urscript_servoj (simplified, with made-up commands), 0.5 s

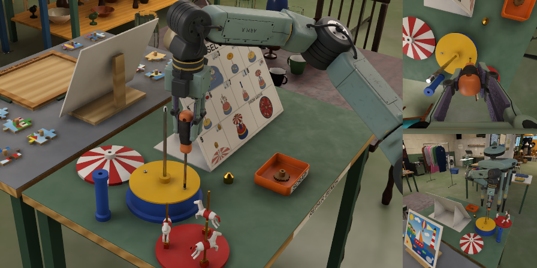R joints 13 120 -80 81 -63 105 144, 668 276 223, 2 -4 -100, -94 -33 -1, 31. Torso joints 619. Base. Camera -20 1034 835, 55 -65 -52, -74 -67 4
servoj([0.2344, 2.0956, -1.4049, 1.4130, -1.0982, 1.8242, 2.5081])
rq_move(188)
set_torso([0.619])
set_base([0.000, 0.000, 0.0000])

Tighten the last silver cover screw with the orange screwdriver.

servoj([0.2364, 2.0309, -1.3140, 1.4245, -1.1726, 1.8621, 1.8436])
rq_move(207)
set_base([0.000, 0.000, 0.0002])
